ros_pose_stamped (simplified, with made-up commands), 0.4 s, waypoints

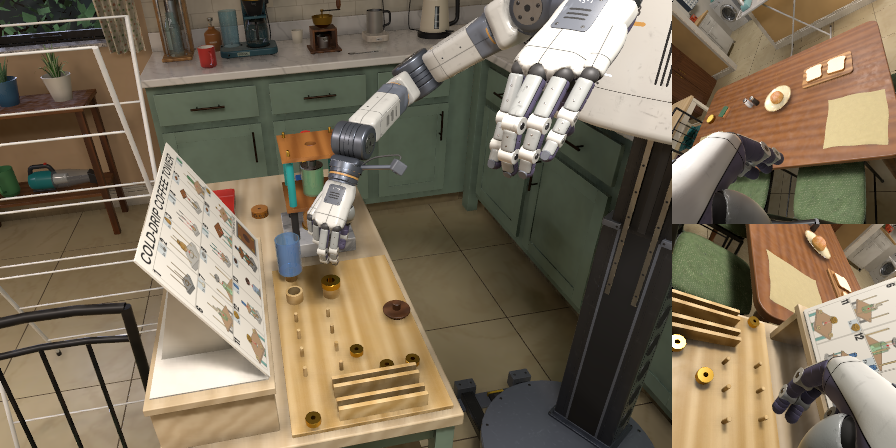R 472 -364 187, 3 -8 -100, 90 44 -1, 37, tips 15 21 124, 23 73 125, 6 73 125, -10 40 66, -21 39 59. L 539 57 562, 0 0 -100, -100 0 0, 96, tips 15 12 123, 21 -106 124, 4 -106 125, -13 -107 122, -28 -104 102. Base. Camera 999 305 773, -53 -67 -52, -76 64 -5
right_pose: {position: {x: 0.4716, y: -0.3635, z: 0.1868}, orientation: {x: 0.528, y: 0.848, z: -0.027, w: 0.034}}
right_gripper: {position: 0.0372}
right_thumb: {thumb_x: 0.0146, thumb_y: 0.0207, thumb_z: 0.1242}
right_index: {index_x: 0.0233, index_y: 0.0730, index_z: 0.1249}
right_middle: {middle_x: 0.0064, middle_y: 0.0729, middle_z: 0.1252}
right_ring: {ring_x: -0.0095, ring_y: 0.0403, ring_z: 0.0658}
right_little: {little_x: -0.0212, little_y: 0.0391, little_z: 0.0592}
left_pose: {position: {x: 0.5390, y: 0.0569, z: 0.5619}, orientation: {x: -0.707, y: 0.707, z: 0.000, w: 0.000}}
left_gripper: {position: 0.0960}
left_thumb: {thumb_x: 0.0151, thumb_y: 0.0120, thumb_z: 0.1231}
left_index: {index_x: 0.0211, index_y: -0.1057, index_z: 0.1242}
left_middle: {middle_x: 0.0040, middle_y: -0.1062, middle_z: 0.1253}
left_ring: {ring_x: -0.0125, ring_y: -0.1069, ring_z: 0.1215}
left_little: {little_x: -0.0281, little_y: -0.1044, little_z: 0.1022}
base: {forward: 0.0000, left: 0.0000, turn_left: 0.000}

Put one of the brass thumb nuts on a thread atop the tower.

right_pose: {position: {x: 0.5175, y: -0.2622, z: 0.0663}, orientation: {x: 0.355, y: 0.935, z: -0.001, w: 0.003}}
right_gripper: {position: 0.0375}
right_thumb: {thumb_x: 0.0146, thumb_y: 0.0204, thumb_z: 0.1242}
right_index: {index_x: 0.0233, index_y: 0.0732, index_z: 0.1249}
right_middle: {middle_x: 0.0064, middle_y: 0.0731, middle_z: 0.1252}
right_ring: {ring_x: -0.0095, ring_y: 0.0403, ring_z: 0.0659}
right_little: {little_x: -0.0210, little_y: 0.0391, little_z: 0.0593}
left_pose: {position: {x: 0.5392, y: 0.0570, z: 0.5620}, orientation: {x: -0.707, y: 0.707, z: -0.001, w: 0.000}}
